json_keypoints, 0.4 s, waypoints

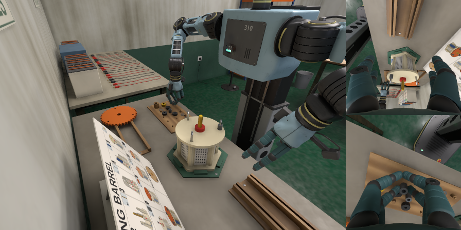R 265 -285 46, 1 0 -100, -49 87 0, 0, tips 19 -8 128, 19 5 127, -19 14 131, -19 -13 131. L 283 334 207, 12 -40 -91, 96 28 0, 112, tips 19 66 131, 19 -66 131, -19 -66 131, -19 66 131. Base. Camera 648 552 538, -34 -77 -54, -91 41 -1
{"right": {"points": [263.1, -285.1, 166.1, 269.5, -293.6, 46.1, 259.7, -276.2, 46.1], "thumb": [18.6, -7.9, 128.0], "index": [18.6, 5.2, 127.0], "middle": [-18.6, 14.4, 130.6], "ring": [-18.6, -13.4, 130.8]}, "left": {"points": [268.3, 382.9, 315.4, 345.9, 352.9, 206.7, 219.6, 315.7, 206.6], "thumb": [18.6, 66.1, 131.1], "index": [18.6, -66.1, 131.2], "middle": [-18.6, -66.3, 131.2], "ring": [-18.6, 66.0, 131.0]}, "base": [0.0, 0.0, 0.000]}

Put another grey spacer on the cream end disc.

{"right": {"points": [290.9, -203.4, 231.3, 301.5, -214.3, 111.4, 282.5, -193.4, 111.2], "thumb": [18.6, -12.8, 130.0], "index": [18.6, 11.9, 129.8], "middle": [-18.6, 11.4, 129.6], "ring": [-18.6, -9.4, 129.8]}, "left": {"points": [267.8, 383.0, 315.5, 345.5, 353.0, 206.9, 219.2, 315.8, 206.6], "thumb": [18.5, 66.5, 130.7], "index": [18.6, -65.3, 130.4], "middle": [-18.6, -65.9, 131.4], "ring": [-18.6, 65.3, 130.8]}, "base": [-0.1, 0.0, 0.000]}
